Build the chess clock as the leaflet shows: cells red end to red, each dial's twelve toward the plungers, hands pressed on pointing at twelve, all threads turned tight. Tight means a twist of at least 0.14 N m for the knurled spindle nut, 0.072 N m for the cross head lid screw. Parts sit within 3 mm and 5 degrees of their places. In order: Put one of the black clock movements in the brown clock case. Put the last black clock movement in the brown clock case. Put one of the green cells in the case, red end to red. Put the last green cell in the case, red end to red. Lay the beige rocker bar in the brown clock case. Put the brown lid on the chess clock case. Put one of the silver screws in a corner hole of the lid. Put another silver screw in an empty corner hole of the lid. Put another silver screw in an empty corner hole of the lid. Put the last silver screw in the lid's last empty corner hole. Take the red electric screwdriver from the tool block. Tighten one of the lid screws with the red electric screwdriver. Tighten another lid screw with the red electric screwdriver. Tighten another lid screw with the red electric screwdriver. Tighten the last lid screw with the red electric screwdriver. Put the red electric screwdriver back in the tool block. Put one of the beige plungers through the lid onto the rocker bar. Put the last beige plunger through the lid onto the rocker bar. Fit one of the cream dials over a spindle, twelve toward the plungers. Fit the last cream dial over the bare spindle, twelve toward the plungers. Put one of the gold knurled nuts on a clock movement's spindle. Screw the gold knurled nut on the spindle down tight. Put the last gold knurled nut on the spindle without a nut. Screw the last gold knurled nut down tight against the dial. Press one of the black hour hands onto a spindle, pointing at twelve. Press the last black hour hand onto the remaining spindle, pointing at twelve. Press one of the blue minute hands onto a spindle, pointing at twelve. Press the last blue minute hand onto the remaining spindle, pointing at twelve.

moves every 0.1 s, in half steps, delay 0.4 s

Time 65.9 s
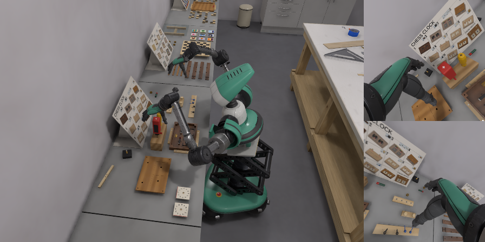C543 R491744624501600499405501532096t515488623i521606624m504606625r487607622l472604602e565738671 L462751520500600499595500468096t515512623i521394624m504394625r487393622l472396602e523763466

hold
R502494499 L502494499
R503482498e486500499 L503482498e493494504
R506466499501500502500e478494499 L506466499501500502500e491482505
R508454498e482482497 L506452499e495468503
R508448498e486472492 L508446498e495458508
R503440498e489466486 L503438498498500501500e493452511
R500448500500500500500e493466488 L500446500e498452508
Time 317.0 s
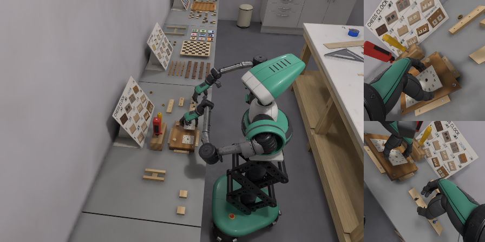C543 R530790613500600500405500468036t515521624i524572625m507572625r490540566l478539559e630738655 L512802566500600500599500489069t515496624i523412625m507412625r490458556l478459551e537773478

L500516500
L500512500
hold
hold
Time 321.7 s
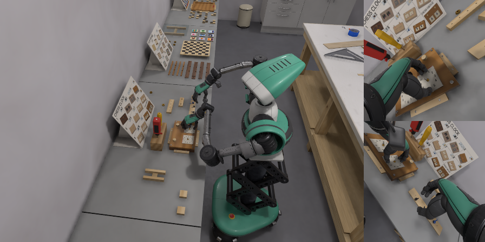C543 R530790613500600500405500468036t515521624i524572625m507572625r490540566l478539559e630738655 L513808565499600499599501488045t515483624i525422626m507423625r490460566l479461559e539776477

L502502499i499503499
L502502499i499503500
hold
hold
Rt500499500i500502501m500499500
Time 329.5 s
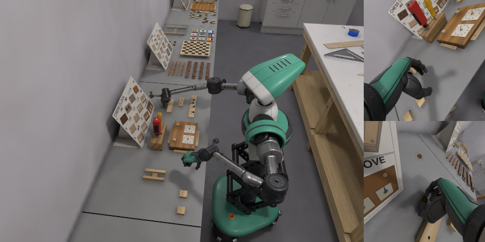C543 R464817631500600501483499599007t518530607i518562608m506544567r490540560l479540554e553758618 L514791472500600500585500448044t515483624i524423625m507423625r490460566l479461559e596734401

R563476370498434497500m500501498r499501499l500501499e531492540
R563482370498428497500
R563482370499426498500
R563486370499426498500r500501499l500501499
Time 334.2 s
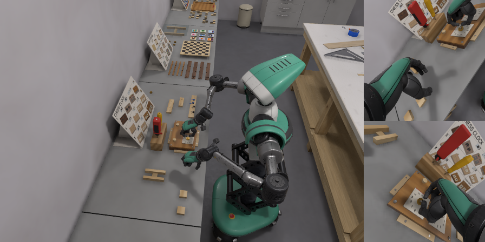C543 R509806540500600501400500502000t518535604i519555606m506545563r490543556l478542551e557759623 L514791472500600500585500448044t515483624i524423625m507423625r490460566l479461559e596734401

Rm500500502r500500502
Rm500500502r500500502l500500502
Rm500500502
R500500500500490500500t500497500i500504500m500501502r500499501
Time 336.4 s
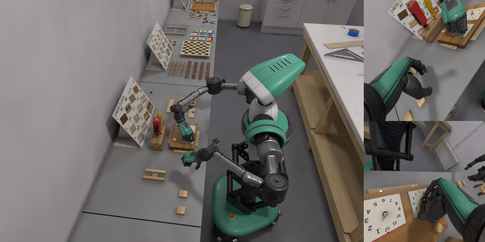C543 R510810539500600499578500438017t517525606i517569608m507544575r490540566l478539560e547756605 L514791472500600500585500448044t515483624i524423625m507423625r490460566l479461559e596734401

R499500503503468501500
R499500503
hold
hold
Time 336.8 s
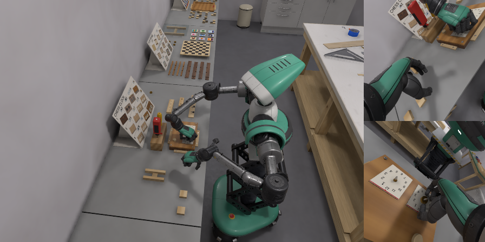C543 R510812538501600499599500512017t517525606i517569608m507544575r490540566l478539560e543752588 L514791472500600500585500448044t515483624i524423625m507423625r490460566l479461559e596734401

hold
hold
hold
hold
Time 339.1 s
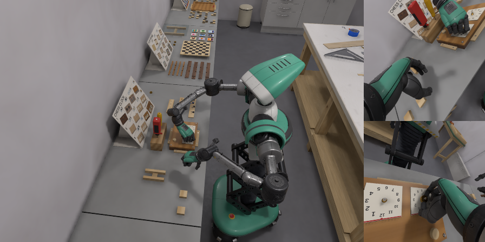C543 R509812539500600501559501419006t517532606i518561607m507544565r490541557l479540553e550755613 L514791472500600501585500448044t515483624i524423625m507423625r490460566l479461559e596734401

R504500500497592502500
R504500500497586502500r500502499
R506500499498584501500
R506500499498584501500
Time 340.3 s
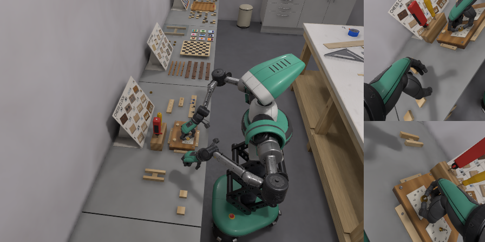C543 R510812541501600499400501490006t517532606i518562607m507545563r490543556l478542551e558755626 L514791473500600500585500448044t515483624i524423625m507423625r490460566l479461559e596734401

R503498493502616499500e459470398
R501498494503604501500t502505498i501495498e466448413
R501496497503570501500t500501500i500499500e479456443
R499496498501522502500t500499500i500501500e490456476
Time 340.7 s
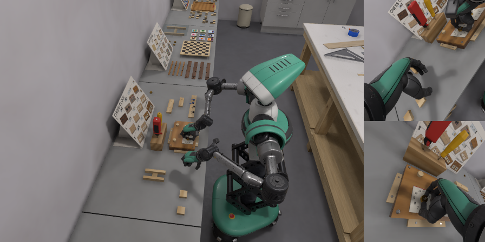C543 R510812540500600499419501559006t517532606i518562607m507545563r490543556l478542551e549760607 L514791472500600500585500448044t515483624i524423625m507423625r490460566l479461559e596734401

R498498501500460500500t500498500e496446517
R497498502501410497500t500498499i500501499
R498500504501388497500t500497500i500502500e516450572
R498498501502386499500t500496500i500503500e527468587
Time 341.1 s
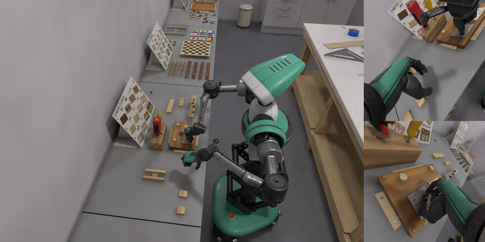C543 R511812540500600500467500594007t517532606i518563608m507545563r490543556l478542551e544750595 L514791472500600500585500448044t515483624i524423625m507423625r490460566l479461559e596734401

R498498501500386500500
R498500501500384500500m500499505r500499502l500499503
R498500501500384500500m500498507r500498506e548478586
R498500501500386500500m500498508r500498504l501498506
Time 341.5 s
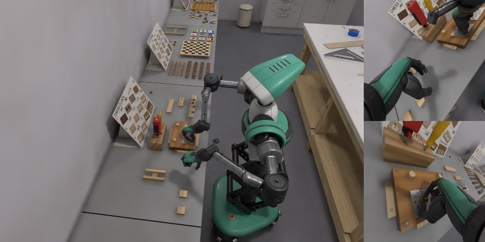C543 R510812540500600500413500550013t517528606i518566608m507545563r490543556l478542551e547741608 L514791472500600500585500448044t515483624i524423625m507423625r490460566l479461559e596734401

R498500501499396498500m500500506r500497504
R497498499499404498500m500501504r500498504l500500503e526472531
R497498499499416498500l500500502
R494498499497428499500i499501500
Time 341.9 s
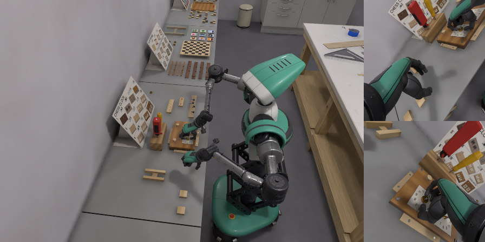C543 R510812540500600501405501470014t517526606i518567608m507543570r490541560l478540555e556737625 L514791472500600501585500448044t515483624i524423625m507423625r490460566l479461559e596734401

R494500499497434499500r500501502
R494498499500436500500m500500501l501500501
R497500499500432500500
R502500499499426498500e485552488
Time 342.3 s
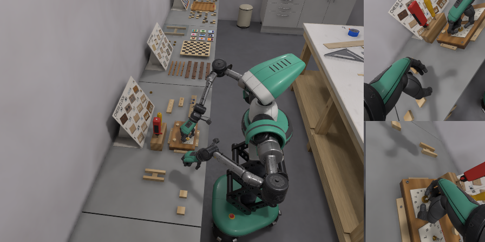C543 R510812540500600501440501420014t517526606i517567607m507544573r490539564l478539559e559731629 L514791472500600500585500448044t515483624i524423625m507423625r490460566l479461559e596734401

R501500497499418498500
R501500494502406499500
R502500496502392499500e460538431
R502500496501386497500
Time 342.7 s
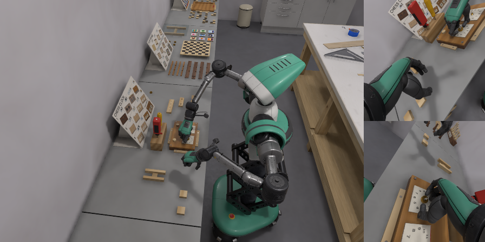C543 R509812539500600501477501403015t517526606i517568607m507544574r490540566l479539559e557738628 L514791472500600500585500448044t515483624i524423625m507423625r490460566l479461559e596734401

R502498496501384497500e457512400
R505500497502384499500
R503498498503384501500e469498392
R503500501504384500500
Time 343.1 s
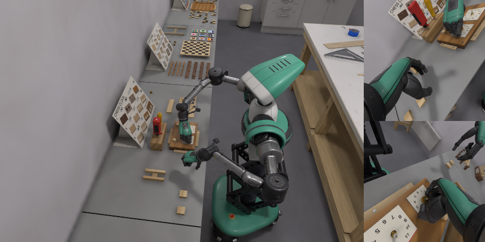C543 R509812539500600500545500411015t517526606i517568607m507544574r490540566l479539559e550747615 L514791472500600500585500448044t515483624i524423625m507423625r490460566l479461559e596733401

R503498501504392500500t501503500i500497500e487488410
R503498501504424500500t501505500i501495500
R498498501504460502500
Rt500498500i501495500
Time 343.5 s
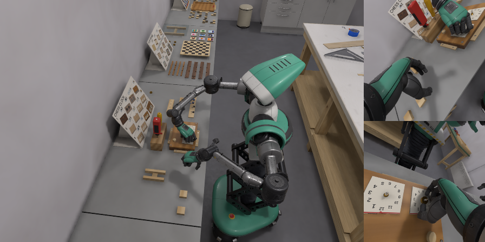C543 R510812538500600498598499482015t517526606i517568607m507544574r490540566l479539559e543747595 L514791472500600500585500448044t515483624i524423625m507423625r490460566l479461559e596734401

R499500503i500496501
Rt500499500i499500500
Rt500504499i500498498m500500499r500500499l500500499
Rt500508497i501495496m500500497r500500497l500500497
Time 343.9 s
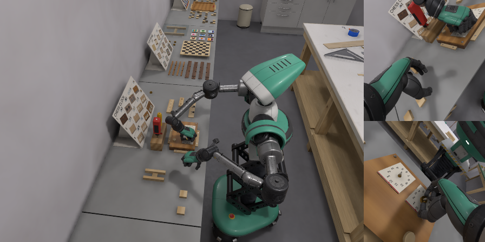C543 R510812538501600499598500518010t517529607i518563608m507544574r490540566l479539559e543746587 L514791472500600500585500448044t515483624i524423625m507423625r490460566l479461559e596734401

Rt501509496i502492496
Rt501507497m500500497r500500497l501500497
R500500500t501507498i501492497m500500497r500500497
Rm500500497l501501498
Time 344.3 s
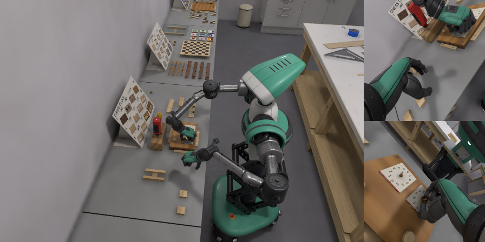C543 R510812538500600500598500518009t517529606i518562607m507544574r490540565l479539559e543746587 L514791472500600500585500448044t515483624i524423625m507423625r490460566l479461559e596734401

Rt500507497m500500497r500500497l500500498
hold
Rm500500497r500501497l500500498
R500502500500528500500
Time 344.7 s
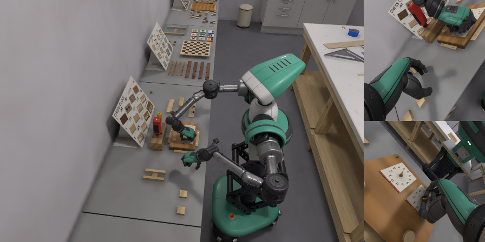C543 R510812538500600500598500518007t518531606i518562607m507544569r490540561l479540555e543746587 L514791472500600500585500448044t515483624i524423625m507423625r490460566l479461559e596734401

R498502501498572501500m500500497l500501498
R497502502498604501500e510506581
R497504502498614501500m500501498r499501499l500501499
R497504502498616501500e527498605
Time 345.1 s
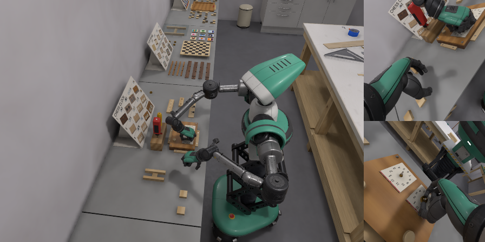C543 R510812538500600500600500505007t517531606i518562607m507544565r490541557l479540552e543746588 L514791472500600501585500448044t515483624i524423625m507423625r490460566l479461559e596734401

R498504504498618501500
R498502504498618501500r500502499e543488605
R499504506497618502500
R499502506497610502500e545466578
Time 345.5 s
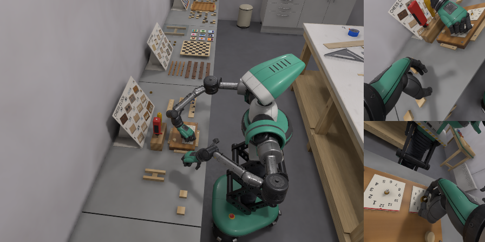C543 R509812538500600501573501432007t517531606i518562607m507545563r490541556l478541551e546747605 L514791472500600500585500448044t515483624i524423625m507423625r490460566l479461559e596734401

R499500503497598502500e534446552
R499500503498588501500e524426528
R501500502498574501500
R501498502498560501500
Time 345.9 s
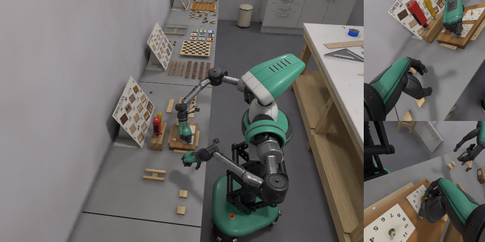C543 R509812539500600501502501400007t517531606i518562607m507545563r490543556l478541551e555743624 L514791472500600500585500448044t515483624i524423625m507423625r490460566l479461559e596734401

R500498500498552501500e500426477 Le500502500
R501498502498550501500
R503500501500554500500
R503500501500564500500t501503498i501494497l500501500e497506499
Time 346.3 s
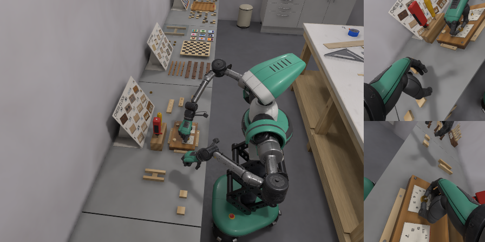C543 R509812539500600500458501409007t517532606i518562607m507545563r490543556l478541551e558729627 L514791472500600500585500448044t515483624i524423625m507423625r490460566l479461559e596733401

R503500501500572500500t501504498i501493497
R500498500499582503500t502505497i502491496
R502498499499598503500t502506497e471530468
R502498499498610501500t501506497e461518440
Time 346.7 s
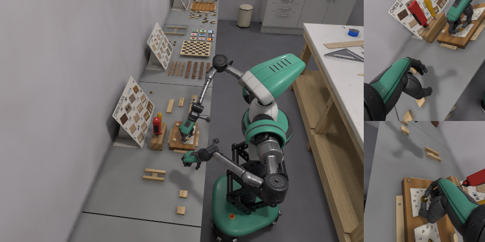C543 R509812540501600500426501433007t517532606i518562607m507545563r490543556l478542551e558722624 L514791472500600501585500448044t515483624i524423625m507423625r490460566l479461559e596734401

R503498498500616500500
R502498496500616500500e456522409
R502498496500616500500
R502498496502618499500e468536409
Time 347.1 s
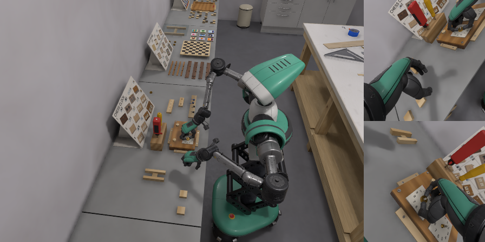C543 R510812540500600499400500503007t517531606i519561608m507545563r490543556l478542551e553728619 L514790473500600500585500448044t515483624i524423625m507423625r490460566l479461559e596734401

R502498496502618499500
R504498495502602499500t501504498i500495498
R503498498502568499500t500501500i500499500
R502498499501516497500t500499500i500501500e498500485
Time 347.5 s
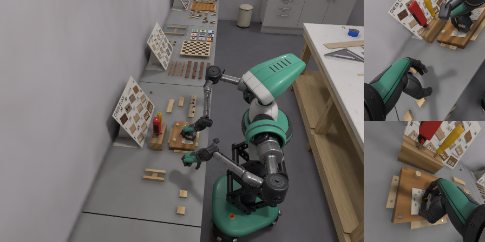C543 R510812540499600499434500575007t517531606i519562608m507545563r490543556l478542551e545734601 L514791472500600500585500448044t515483624i524423625m507423625r490460566l479461559e596734401

R501500502501454497500t500498500i500501500
R499500503501408497500t500497500i500501499
R499498503501388497500t500497500i500502499e520458575
R498498504502384499500t500496500i500503499
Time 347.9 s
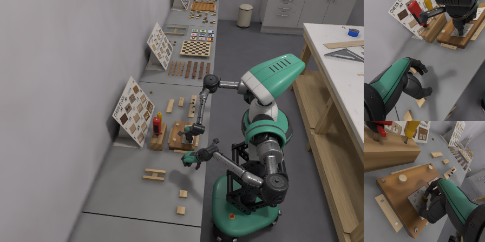C543 R510812539499600500466500594008t516531607i518563609m507545563r490543556l478542551e543739593 L514791472500600500585500448044t515483624i524423625m507423625r490460566l479461559e596734401

R498498501502384499500t500498500i500503500m500500502r500499501l500499501
R498500501500384500500m500499505r500499502l500500503e542476592
R498500501499384498500i499501500m500500506r500498506l500499504
R498500501499386498500m500500506r500499504l501498506e543476567
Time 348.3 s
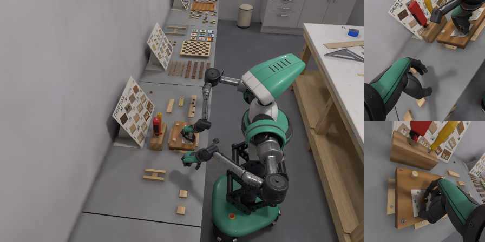C543 R510812540500600500412500548013t516527606i518566608m507545563r490543556l478542551e546731606 L514791472500600500585500448044t515483624i524423625m507423625r490460566l479461559e596734401

R498500501499392498500t501500500m499500505r500499506l501498504
R500498500499400498500m499499504r500499505l500500502e521448508
R497498499497422499500m500499503r500499503l500500502
R493496500498444501500r500500502
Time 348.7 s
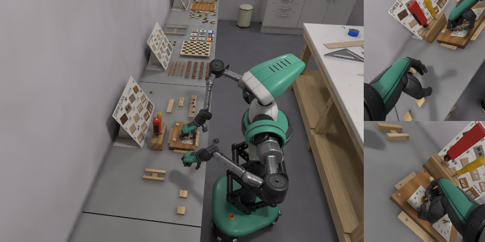C543 R510813540501600501405501468015t516526607i517568608m507544569r490541561l478541556e555727622 L514791472500600500585500448044t515483624i524423625m507423625r490460566l479461559e596734401

R493496500498454501500e500506504
R496500498500456500500l501499501e499552529
R500502500500452500500e503584540
R500504500502438499500e502608534
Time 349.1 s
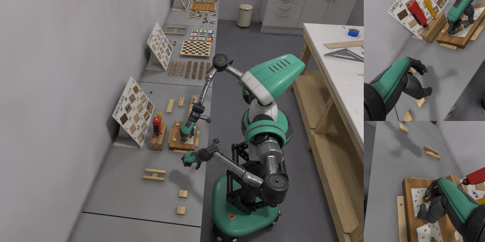C543 R509812540500600501439501421014t517526607i517568607m506543574r490540565l478540559e557718621 L514791472500600500585500448044t515483624i524423625m507423625r490460566l479461559e596734401

R500500500500426500500e497616514
R502506499501414497500
R501500497502402499500
R502500496502390499500
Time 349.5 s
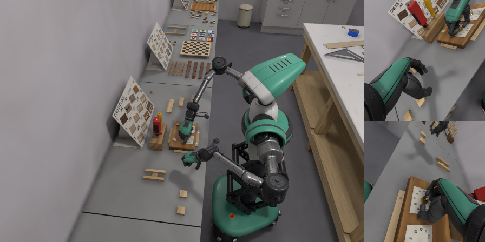C543 R509812539500600501471500404014t517526607i517568607m506543574r490540566l479539560e558732627 L514790473500600500585500448044t515483624i524423625m507423625r490460566l479461559e596733401

R502500496502384499500
R502500496502384499500e453510397
R502500496502384499500
R503498498503384501500e468488391
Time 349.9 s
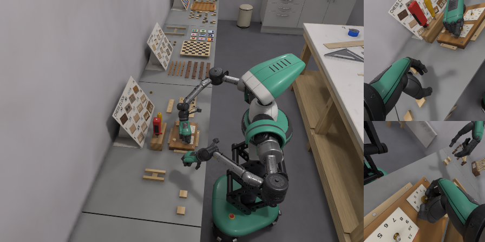C543 R509812539500600500537500407014t517526607i517568607m506543574r490540566l479539560e552748620 L514791472500600500585500448044t515483624i524423625m507423625r490460566l479461559e596734401

R503498498503384501500
R503496501506394501500t500504500i500497501e486480412
R501500502506428501500t500505500i500495500
R497498502504464502500t500501500i501495500
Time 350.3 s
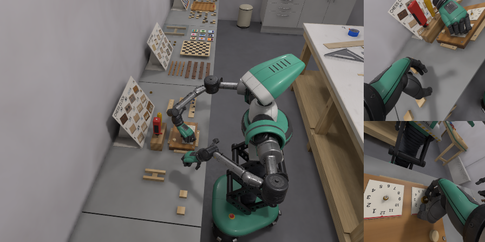C543 R510812538500600498597499474014t517526607i517568607m506543574r490540566l479539560e544749599 L514791472500600500585500448044t515483624i524423625m507423625r490460566l479461559e596734401

Rt500499500i501495500
Ri500499500
Rt500502498i500498498m500500499r500500499l500500499
Rt500506497i501495497m500500497r500500497l500500497
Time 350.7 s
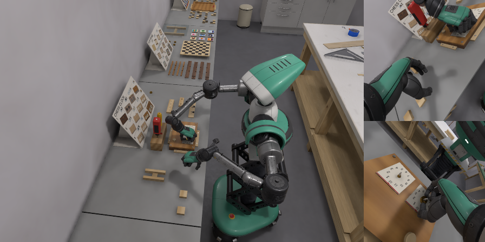C543 R510812538501600499599499517010t518528607i518564608m506543574r490540566l479539560e543747587 L514791472500600500585500448044t515483624i524423625m507423625r490460566l479461559e596734401

R500500500501512502500t501510496i502492496l501500497
R500500500500554500500m500500497r500500497
R498500501500594500500i501492497m500500497r500500497l501501497e507506566
R497502502498612501500m500500497
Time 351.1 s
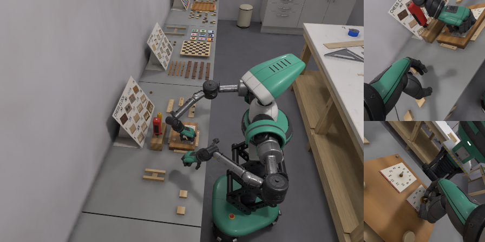C543 R510812538500600500598500518008t518529606i518561607m507543572r490540564l479539558e542747587 L514791472500600500585500448044t515483624i524423625m507423625r490460566l479461559e596734401

R498502504498616501500t501507497m500500497r500500497l500500498e524500605
R498502504498616501500m500500497r500500497l500500498
R498502504498616501500e542490608
R499502503497616502500m500500497r500501498l500501498
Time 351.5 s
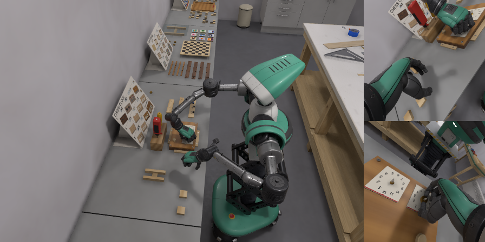C543 R509812538500600500594500465007t518531606i518562607m507543569r490540561l479540555e544748598 L514791472500600501585500448044t515483624i524423625m507423625r490460566l479461559e596734401

R500502504497606502500e544474583
R502502503498576501500
R501502502498546501500m500501499r499501499l500501499
R503502501498532501500
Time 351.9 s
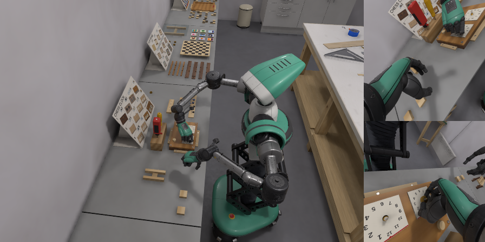C543 R509812539500600500528500404007t518531606i518562607m507543565r490541558l479540552e552746619 L514791472500600501585500448044t515483624i524423625m507423625r490460566l479461559e596734401

R503502501500528500500
R501502502500528500500m500501499r500501499e507468507
R501502502500528500500
R501500502501528502500
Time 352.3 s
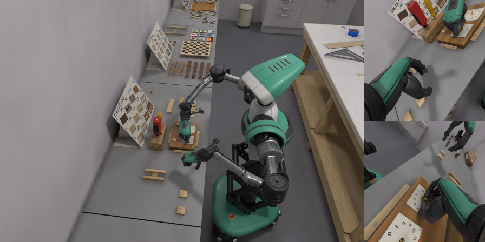C543 R509812539500600500497500400007t518531606i518562608m507544563r490542557l478541551e557742627 L514791472500600500585500448044t515483624i524423625m507423625r490460566l479461559e596734401

R501500502501530502500
R501500502500540500500
R501500502500548500500e500438484
R501500502500552500500e497428476
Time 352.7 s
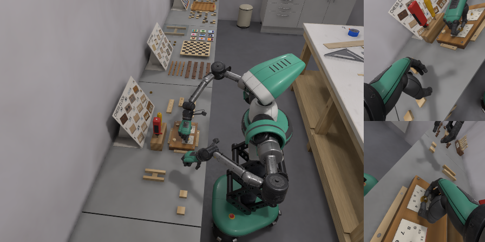C543 R509812539500600500474500403008t518531606i518562608m507545562r490542556l478541551e558736628 L514791472500600500585500448044t515483624i524423625m507423625r490460566l479461559e596734401

R503500501500552500500
R503502501500560500500e498486492
R503500501500568500500
R503500501500574500500
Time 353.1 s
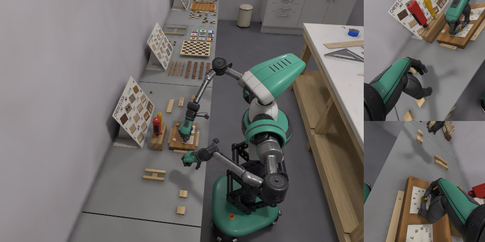C543 R509812540500600500443500417008t518531606i518562608m507545562r490542556l478541551e558725626 L514791472500600500585500448044t515483624i524423625m507423625r490460566l479461559e596733401

R503500501500588500500e479530480
R503498501501604502500
R503498498501614502500e455518427
R503498498501616502500
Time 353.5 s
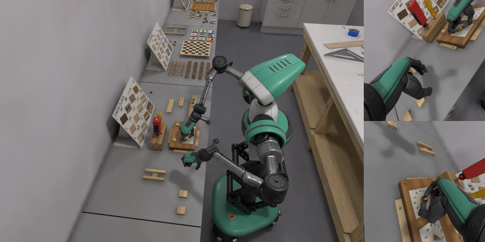C543 R509812540501600500415501447008t518531606i518562608m507545562r490542556l478541551e557726625 L514791472500600500585500448044t515483624i524423625m507423625r490460566l479461559e596734401

R503498498501616502500e458524408
R503500498500618500500
R503500498500618500500e472538412
R503500498502616499500t501506498r500501499
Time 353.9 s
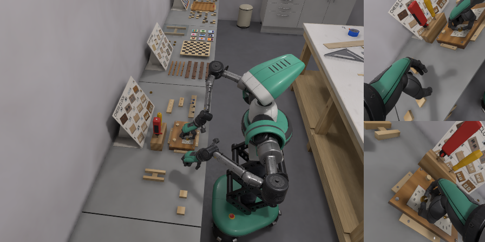C543 R510812540500600499402500521008t518531606i518562608m507545562r490542556l478541551e549731613 L514790472500600500585500448044t515483624i524423625m507423625r490460566l479461559e596734401

R503498498501588497500t500503499i501496498
R503498498501550497500t500499500i500501500r500499500
R502500499501490497500r500499500e500492500
R498500501502432499500t501498500i500502500
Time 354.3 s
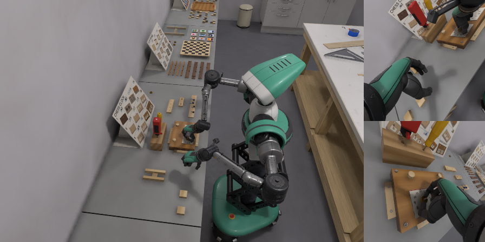C543 R510812540499600500457500590008t517531607i518562608m507545562r490543556l478541551e544738596 L514791472500600500585500448044t515483624i524423625m507423625r490460566l479461559e596734401

R499498503502396499500t500497501
R499498503502386499500t500495501i500503499e522458578
R499498503501384497500t499497500i499503500
R497498502501384497500t500499499i499503500m500499502r500499502l500499501e537470587
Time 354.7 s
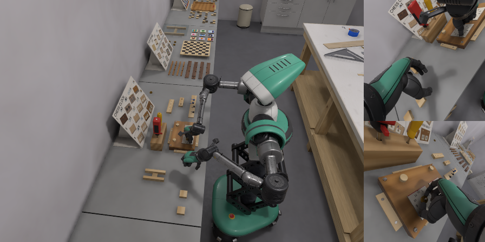C543 R510812540500600500440500580011t518529607i518564608m507545562r490542556l478541551e543738596 L514791472500600501585500448044t515483624i524423625m507423625r490460566l479461559e596734401

R498500501500384500500m500499507r500497503l500499503
R498500501500384500500m500498507r500499506l500499503e545480578
R498498501499390498500m500499507l501499506
R500498500499400498500m500500505r500500503l501499504e529464532
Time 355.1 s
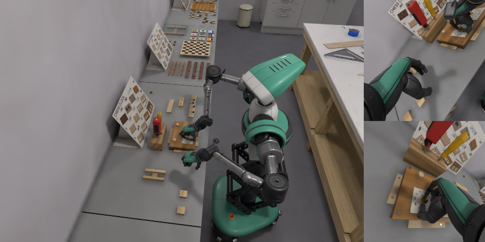C543 R509812540501600501401501511015t517526607i517567608m507544564r490541557l478541552e549731613 L514791472500600501585500448044t515483624i524423625m507423625r490460566l479461559e596734401

R499500498497410499500r500500502l501499504e516446500
R497498499497428499500r500500502l500500502
R493498500498444501500r500500502e501480490
R493498500500452500500r500500502e499530514
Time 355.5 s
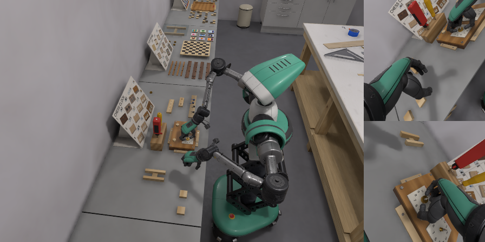C543 R510812540501600501416501446015t517526606i517568608m507543572r490540562l479539557e557726624 L514791472500600500585500448044t515483624i524423625m507423625r490460566l479461559e596734401

R497500499500454500500m500500501e500570531
R500500500500444500500e502594534
R502504499502430499500e498612520
R499502498501420497500e492606498
